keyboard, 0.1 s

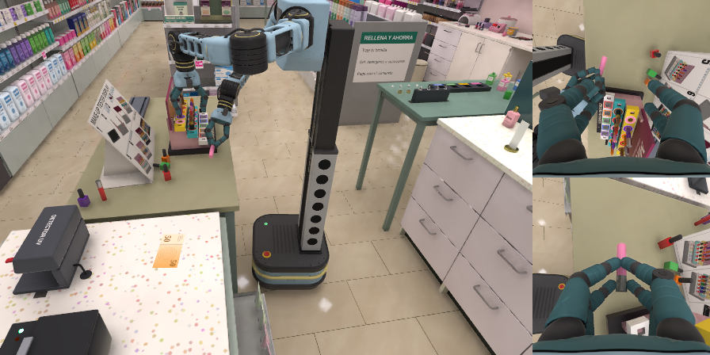R -188 610 1085, -25 76 -59, -93 -36 -7, 0, tips 18 -7 130, 19 6 130, -19 15 131, -19 -14 131. L -254 447 1037, 0 100 1, -95 0 -31, 69, tips 18 43 131, 19 -43 131, -19 -43 131, -19 42 131. Base. Camera 1610, 2 58 81, 100 -3 0

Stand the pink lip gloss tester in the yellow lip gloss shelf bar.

R> a2 r7 w6 i2 q2 j3
